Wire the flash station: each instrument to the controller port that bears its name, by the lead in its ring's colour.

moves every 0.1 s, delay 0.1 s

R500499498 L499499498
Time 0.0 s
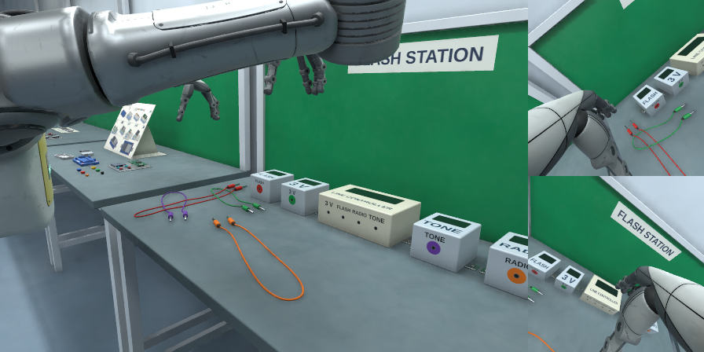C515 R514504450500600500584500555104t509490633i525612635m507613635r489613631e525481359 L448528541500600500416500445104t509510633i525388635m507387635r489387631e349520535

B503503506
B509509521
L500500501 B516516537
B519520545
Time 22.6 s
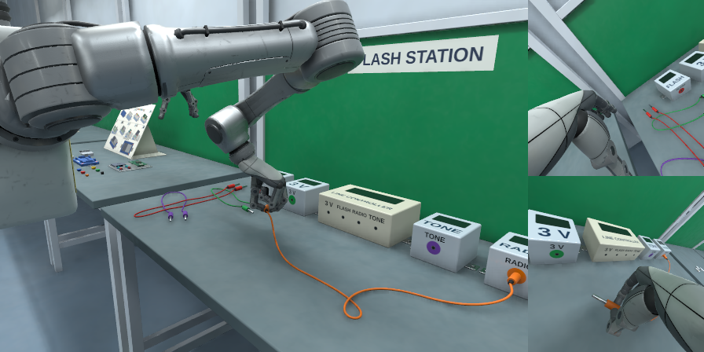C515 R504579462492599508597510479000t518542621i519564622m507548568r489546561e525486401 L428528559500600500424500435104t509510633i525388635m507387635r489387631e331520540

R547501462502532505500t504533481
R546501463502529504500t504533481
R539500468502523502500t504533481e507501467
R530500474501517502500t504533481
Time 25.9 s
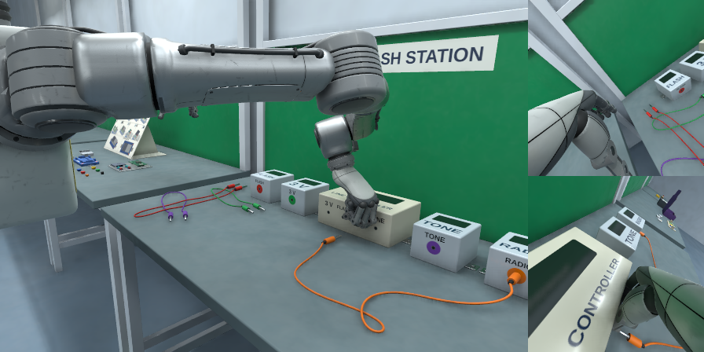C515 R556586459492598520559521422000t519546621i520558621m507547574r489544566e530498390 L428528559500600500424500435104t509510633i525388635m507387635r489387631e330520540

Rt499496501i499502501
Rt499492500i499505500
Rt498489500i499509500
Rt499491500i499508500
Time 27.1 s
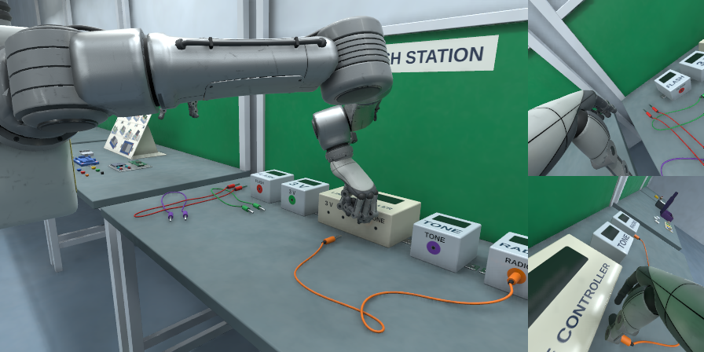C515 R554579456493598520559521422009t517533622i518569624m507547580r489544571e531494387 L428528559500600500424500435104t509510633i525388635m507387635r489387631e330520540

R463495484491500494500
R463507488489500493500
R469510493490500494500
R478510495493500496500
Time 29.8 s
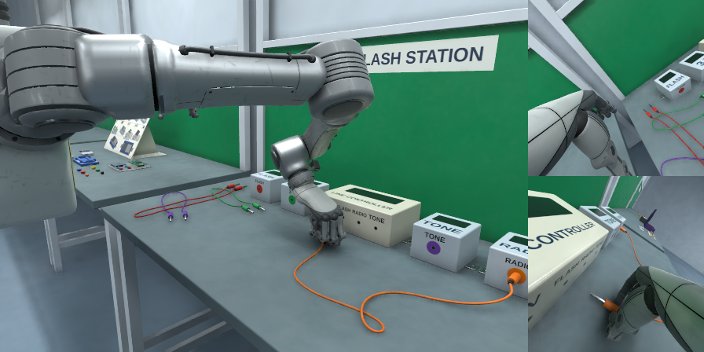C515 R537595450505600503560500420004t517536622i519565623m507547580r489544571e528501397 L428528559500600500424500435104t509510633i525388635m507387635r489387631e331520540

Rt499500500i500501501
Rt501514495i502487494m500500499r500500498
Rt503527487i505475484m500500496r500500497
Rt505536479i508468475r500500497
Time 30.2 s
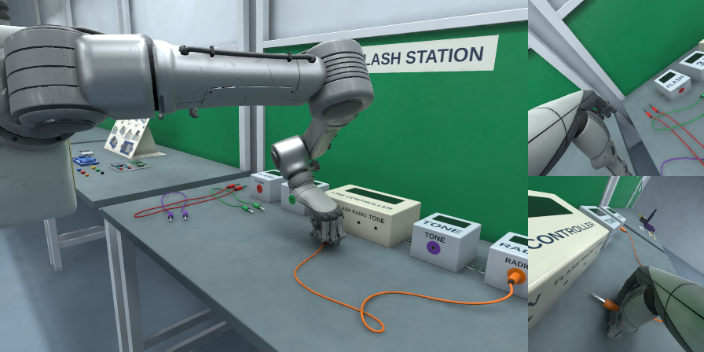C515 R537595450505600503560500420000t518539622i519563622m507547579r489544570e528501397 L428528559500600500424500435104t509510633i525388635m507387635r489387631e331520540

Rt504535480i507469477m500500497r500500497
R500498498t504535480i507468477m500500497r500500497
R500494498t504534481m500500497r500500497
R500487498t504534481m500500497r500501497
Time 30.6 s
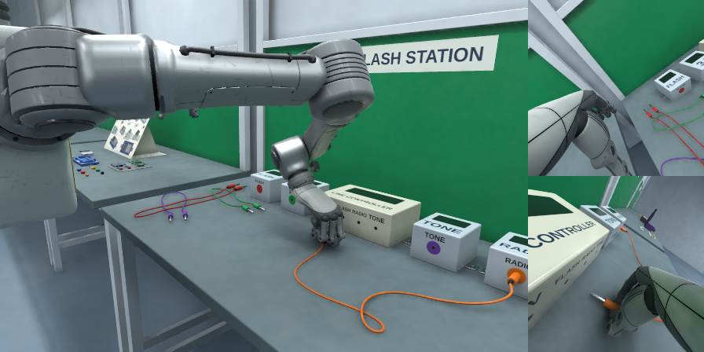C515 R537595450504600503560500420000t518541621i519563622m507547575r489544566e528501397 L428528559500600500424500435104t509510633i525388635m507387635r489387631e331520540

R500479499t504534480m500500497r500501497
R499472495502499502500t504534480m500500497r500501497
R497468489506498505500t504534480i507467476m500500497r500501497
R497472481510497507500t504534480m500500497
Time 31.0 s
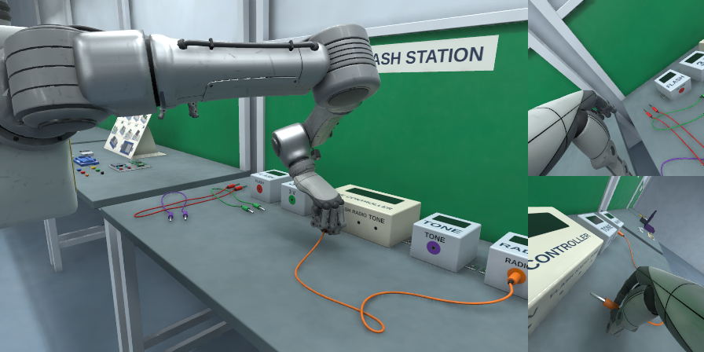C515 R537586449503600505561503421000t518541621i519563622m507547571r489545562e529496394 L428528559500600500424500435104t509510633i525388635m507387635r489387631e330520540

R495484474510497508500t504534480m500501498r500501498
R494494474508497507500t504534480m500501498r500501499
R495499481505498505500t504534480
R497500489t504534480
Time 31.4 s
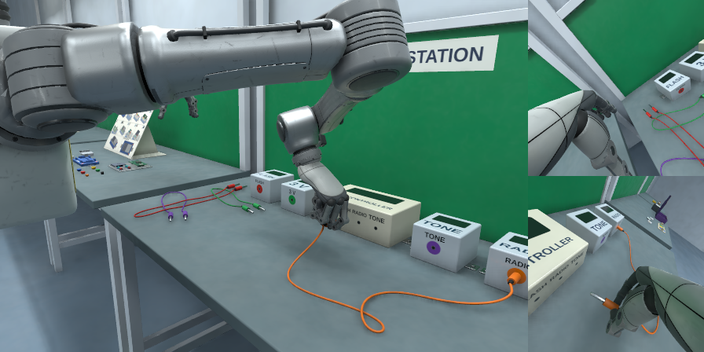C515 R534580440492598518563519425000t518541621i519563622m507548568r489546560e533489376 L428528559500600500424500435104t509510633i525388635m507387635r489387631e330520540

R499500494501500501500t504534480
R500500497500500501500t504534480
Rt504534480
Rt504534480
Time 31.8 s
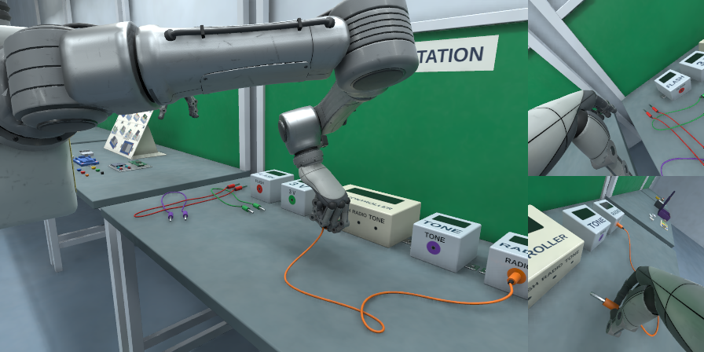C515 R534580439490598519563521425000t518541621i519563622m507548567r489547560e533489372 L428528559500600500424500435104t509510633i525388635m507387635r489387631e331520540

Rt504534480
Rt504534480
R503502503t504534480
R509509509501501500500t504534480
R517513516t504534480
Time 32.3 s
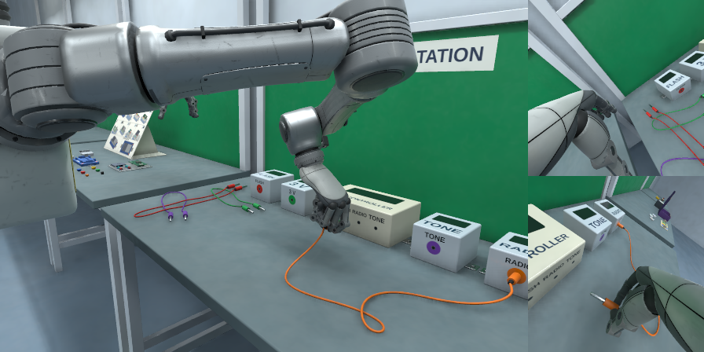C515 R535581440490598519563521425000t518541621i519563622m507548567r489547560e533490373 L428528559500600500424500435104t509510633i525388635m507387635r489387631e331520540

R523513521500502500500t504534480
R523510521500502499500t504534480
R519506517t504534480
R515502512t504534480
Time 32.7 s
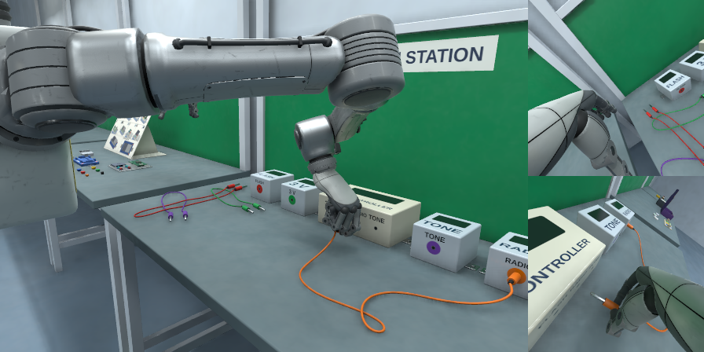C515 R544586448491598519561521424000t518541621i519563622m507548567r489547560e533495380 L428528559500600500424500435104t509510633i525388635m507387635r489387631e331520540

R512500508t504534480
R509500507t504534480
R508500506t504534480
R508499506t504534480
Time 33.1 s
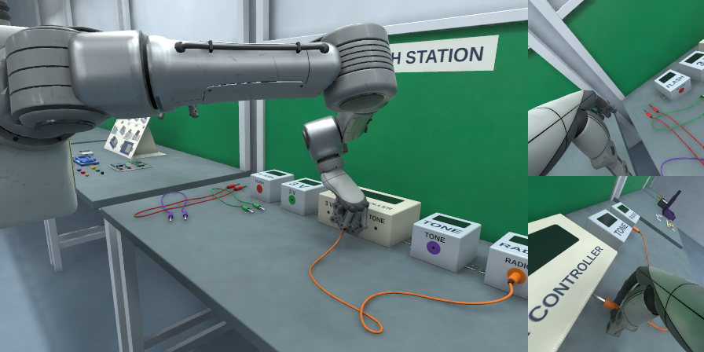C515 R549587453491598519561521424000t518541621i519563622m507548567r489547560e532497384 L428528559500600500424500435104t509510633i525388635m507387635r489387631e330520540

R509499506t504534481
R509499507t504534481
R509499507t504534480
R509499507t504534480 L500499499
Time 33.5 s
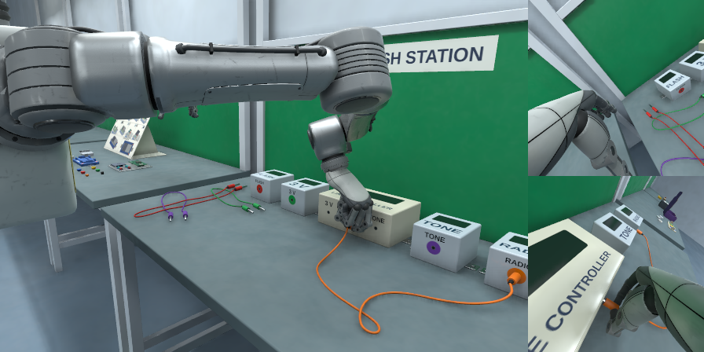C515 R552587455491598519561521424000t518541621i519563622m507548567r489547560e531498387 L428528559500600500424500435104t509510633i525388635m507387635r489387631e331520540

R509500507t504534480
R507500505t504533480
R506499503t504534480
Rt504534480
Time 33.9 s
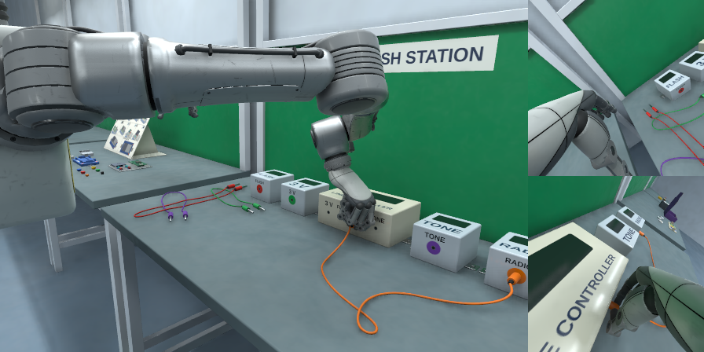C515 R554587457491598519561521424000t518541621i519563622m507548567r489547560e531499389 L428528559500600500424500435104t509510633i525388635m507387635r489387631e331520540

Rt505534480i508467476
R505500503t505534480
Rt504534480
Rt504534480
R504500501t504534480
R500500499t504534480
R499500498t504534480
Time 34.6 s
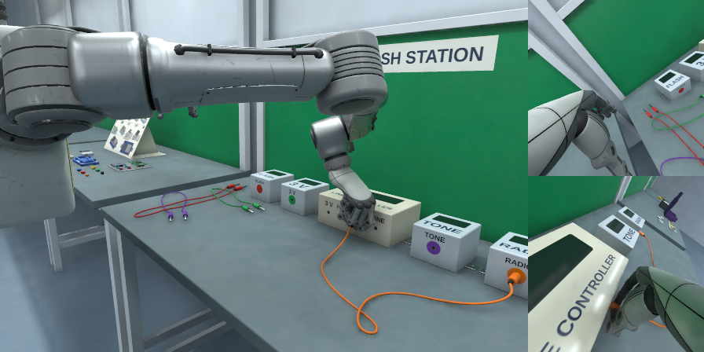C515 R554587457491598519561521424000t518541621i519564622m507548567r489547560e531499389 L428528559500600500424500435104t509510633i525388635m507387635r489387631e331520540

R499500498t504533480
Rt504533480
Rt504533480
Rt504533480
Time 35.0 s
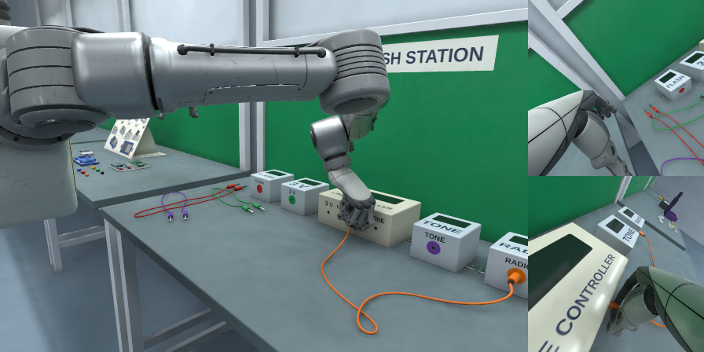C515 R553587457491598520561521424000t518542621i519564622m507548567r489547560e531498388 L428528559500600500424500435104t509510633i525388635m507387635r489387631e331520540

Rt504533481 Lm500501500
Rt504533481 Li497500500m499516499r500509501
Rt504533480 Li494500500m498543486r499540495
Rt504533480 Li493500500m500558462r500566467
Rt504533480 Li494500500m501546449r500556446
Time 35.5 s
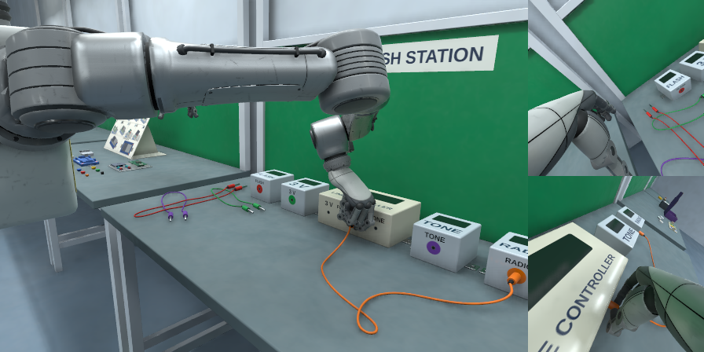C515 R553587457491598519561521424000t518542621i519564622m507548567r489547560e531498388 L428528559500600500424500435096t509510633i522388635m505407633r488401632e330520540

Rt504533480 Lm502521461r502527451
Rt504533480 Lm501505482r501505474
Rt504533480 Lm500501495r501500490
Rt504533480 Lr500500495
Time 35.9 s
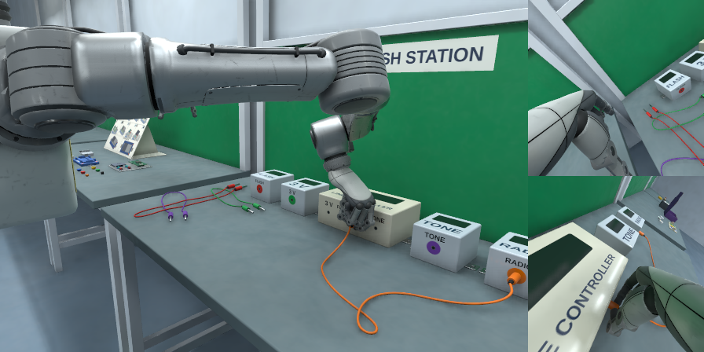C515 R553587457491598519561521424000t518542621i519564622m507548567r489547560e531498388 L428528559500600500424500435073t509510633i516388634m506452582r489457576e330520540

Rt503526487i506473484 Lt500496500i500506501
Rt501509497i502490496 L500497498t501493501i500510502
R500498498t500499500i500500501 L500496498t501491501i500512501
R498491496i500501500 Lt502490500i500511500
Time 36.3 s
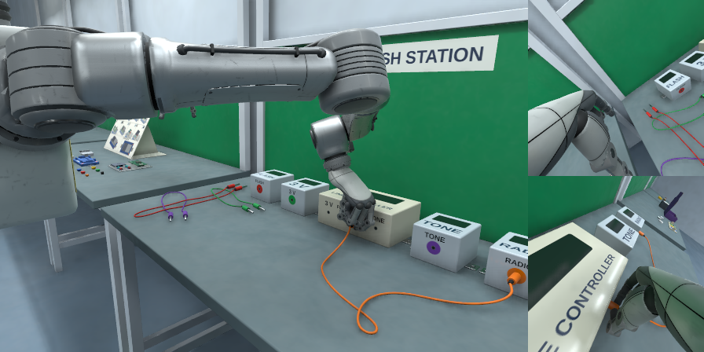C515 R553586457491598519561521424000t518541621i519564622m507548567r489547560e531498388 L428528559500600500424500435066t509506634i516394635m506453581r489457572e331519540

R494481492t500500499 Lt502489500i500510497
R486472486t500500499i500501499e502480486 Lt502490498i500510494
R479468480t499495500i499504500m500499504r500498504e502476482 Lt502491494i500510491
R474469477t499494501i499503501m500498507r500497507 Lt502491491i500510491
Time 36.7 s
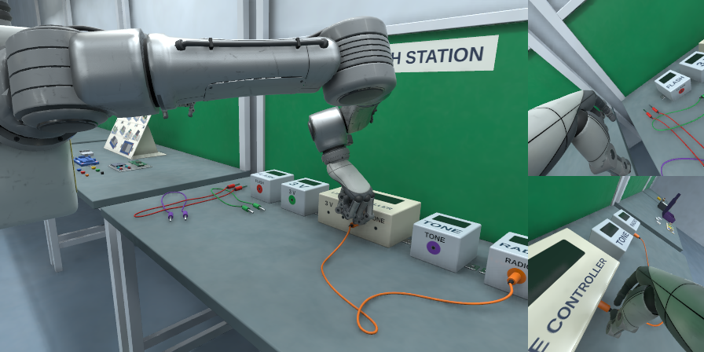C515 R551580454491598520561521424001t518540621i519565622m507548567r489547560e532493384 L428527559500600500424500435046t511493634i516409633m506453581r489457571e331519540

R472472477t499494501m500498508r500497507 Lt503491490i501509494
R475478479i500501501m500500507r500499506 L500499499t502490493i501510497
R480483483t500498501m500501506r500500504 Lt502490497i501510499
R487489489m500500502r500500503 Li500505500
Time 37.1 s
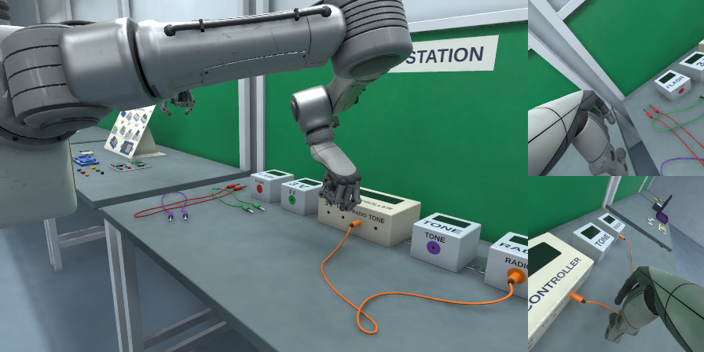C515 R540569445492598520562521424008t517533621i518568623m507546576r489543568e532484374 L428527559500600500424500435027t514481623i517422624m506453581r489457571e331519540

R493493494m499500502 Lt501495500i501505500
R496496497 Lt501497500i501504500
hold
Lt501496500i500502500
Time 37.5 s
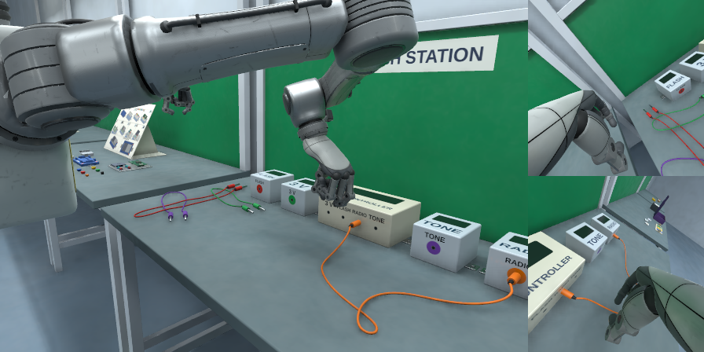C515 R536565442492598520561521424009t517533622i518569624m507547579r489543571e532482372 L428527559500600500424500435016t516473622i518429624m506453581r489457571e331519540

R500500499 Lt501496500
Lt500498500
Lt500495499i501507498m500500499r500500499
L499498498t500499500i500501500m500499500r501500500
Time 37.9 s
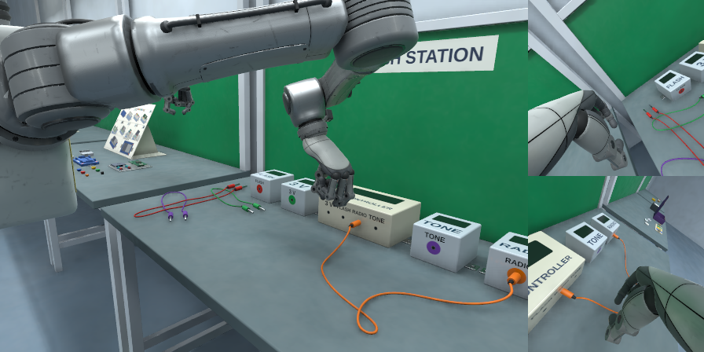C515 R536565442491598519561521424009t517533622i518569624m506547580r489543571e532482372 L428527559500600500424500435011t516469622i518430624m506453580r489457571e331519540

Lt500497499i500503499r500500499
L499498498t500500501i499497501r500500501
hold
hold
hold
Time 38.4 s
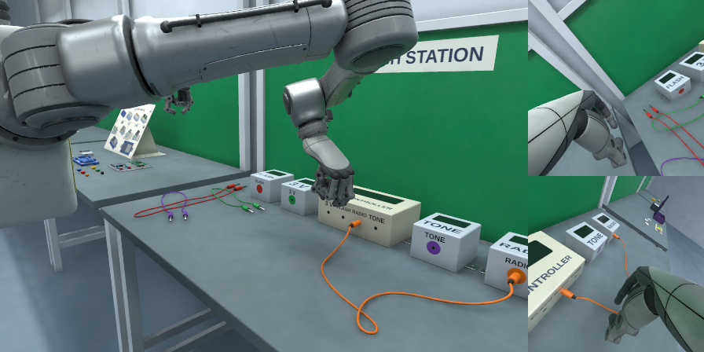C515 R536565442491598519561521424009t517533622i518569624m506547580r489543571e532482372 L428527559500600500424500435009t517467622i518431624m506452580r489457572e331519540

L500498499m500501500
L502495501502500499500
L505489504506499498500
L509480507511499496500
L512470510515499494500
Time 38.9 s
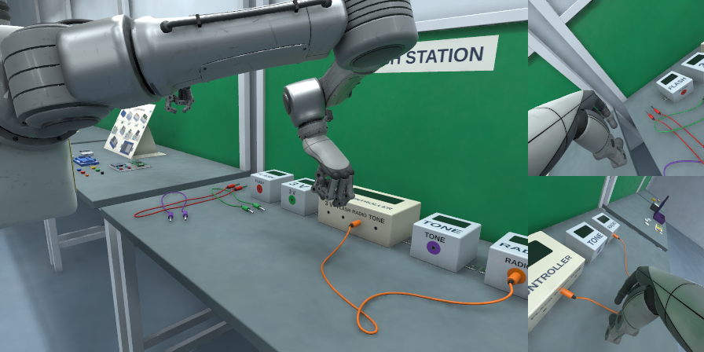C515 R536565442491598519561521424009t517533622i518569624m506547580r489543571e532482372 L429525560501600503425503434009t517467623i518431624m507453580r489457572e331518540

L515462512519498493500e511488505
L517452513523498491500e512484505
L518440511527498489500e514482505
L518431506530499488500e516482506
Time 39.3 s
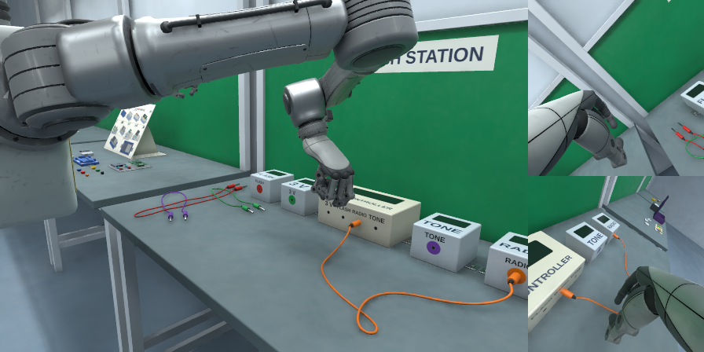C515 R536565442491598519561521424009t517533622i518569624m506547580r489543571e532482372 L436510567510595529428527436009t517467623i518431624m507453580r489457572e336513542

Re500503501 L519425500534500488500e517481506
L521423495537501489500e519479505
L525427490539502492500e518474504
L529439485542503496500e515475503
